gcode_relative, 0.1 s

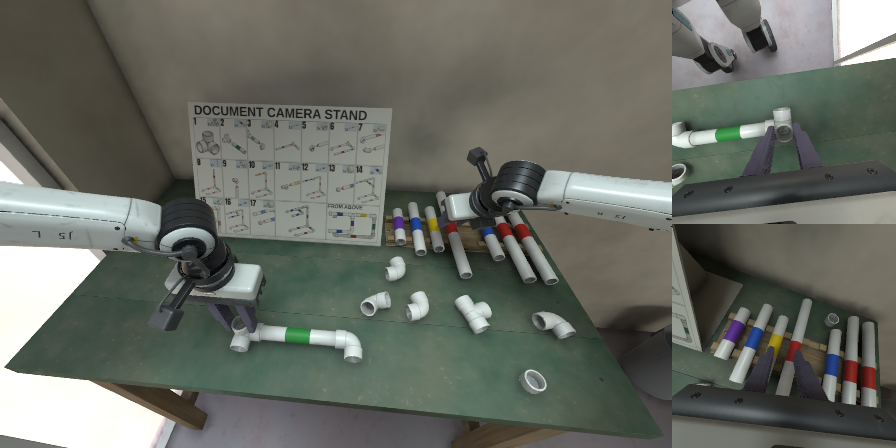R 577 -381 82, 55 -12 -83, -9 -99 8, 36. L 411 123 50, 2 0 -100, 25 97 1, 32. Base. Head -10 44. Camera 151 -14 537, 71 -12 -69, -17 -98 0

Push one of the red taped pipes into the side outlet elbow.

T1 G91 G1 X1.8 Y-6.7 Z0.9 A1.6 B-0.3 C-2.7 S36.2
T2 G91 G1 X0.0 Y0.0 Z0.0 A0.0 B0.0 C0.0 S22.3
